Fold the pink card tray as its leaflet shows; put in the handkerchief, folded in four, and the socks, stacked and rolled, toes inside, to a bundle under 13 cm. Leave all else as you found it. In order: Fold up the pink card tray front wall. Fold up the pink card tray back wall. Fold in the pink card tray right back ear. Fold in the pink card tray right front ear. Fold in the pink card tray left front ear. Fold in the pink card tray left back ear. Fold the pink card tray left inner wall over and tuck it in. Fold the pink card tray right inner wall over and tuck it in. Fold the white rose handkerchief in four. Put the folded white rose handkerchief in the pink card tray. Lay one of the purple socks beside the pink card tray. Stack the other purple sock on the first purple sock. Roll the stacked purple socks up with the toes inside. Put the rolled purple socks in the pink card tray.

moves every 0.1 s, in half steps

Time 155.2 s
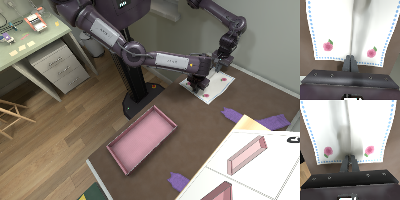C557 R543681373500600500568500427008e469591363 L582681410500600500431500573002e550598475

hold
hold
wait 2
Le482518489
Le465532483
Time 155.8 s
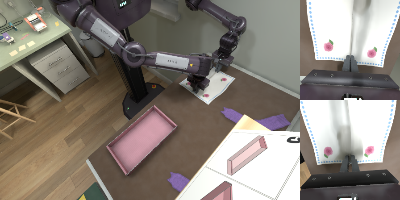C557 R543681373500600500568500427008e469591363 L582681410500600500432500573002e548600475

Le461534481
Le461532479
Le459530475
L498500502e459528473
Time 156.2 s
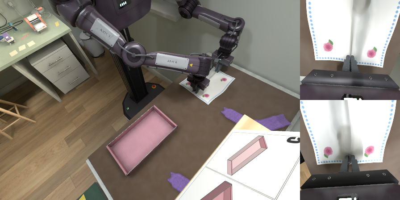C557 R543681373500600500568500427008e469591363 L582681409500600500432500573002e538607471

Le459526473
Le459522473
Le461518475
L496500502e465516479
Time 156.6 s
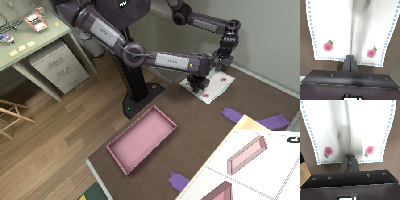C557 R543681373500600500568500427008e469591363 L582681410500600500432500573002e529613465

Le480508489
hold
hold
hold
R498492500 L498494500
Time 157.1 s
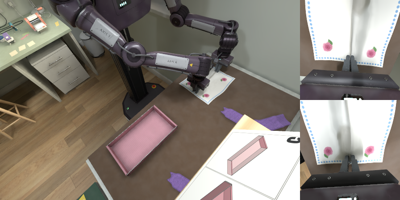C557 R543681373500600500568500427008e469591363 L582681410500600500432500573002e525614464

R498480500e504480502 L498482500e506480498
R496466500e504462502 L498466500e508462500
R496456502e504456502 L498452500e506456496
R496450502e502458500 L496448500e502460490
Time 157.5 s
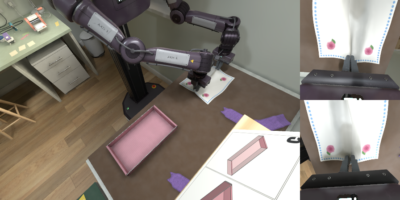C557 R543675373500600500568500427008e469585362 L582676410500600500432500573002e525608463

R496454500e504458500 L498452500e502460490
R496460498e504458502 L498458498e504460496
R496460500e504458502 L498460500e506458498
R496460502e504458502 L498460500e506458500
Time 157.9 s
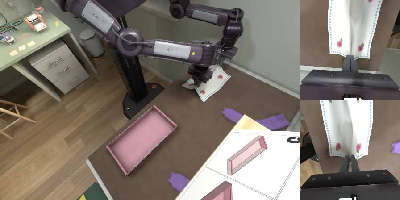C557 R543664373500600500568500427008e469576362 L582665410500600500432500573002e525600462

R496458500e504456502 L498456502e506458498
R496460500e504456502 L496458502e506458500
R496458500e504458502 L496458500e506458498
R498460500e504458504 L498460500e506458498
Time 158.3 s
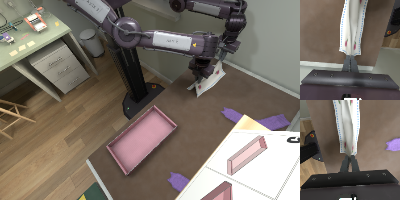C557 R543657373500600500568500427008e469567362 L582657410500600500432500573002e525591462

R496462500e506458504 L498462500e506458500
R496470502e506458506 L498470500e510458508
R496482500e506470506 L496482500e510470510
R496494502
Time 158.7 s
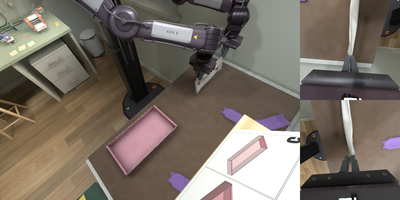C557 R543649373500600500568500427008e469560363 L583650409500600500432500573002e526583464

hold
hold
hold
hold
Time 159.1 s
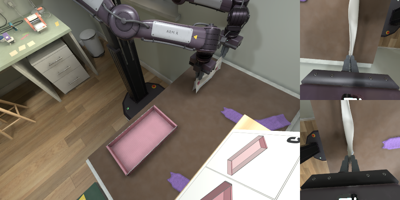C557 R543650373500600500568500427008e469560363 L582650410500600500432500573002e526583464

hold
hold
hold
hold
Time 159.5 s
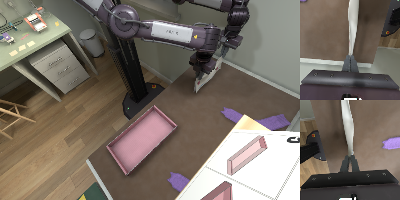C557 R543649373500600500568500427008e469560363 L582650410500600500432500573002e526583464

hold
hold
hold
hold
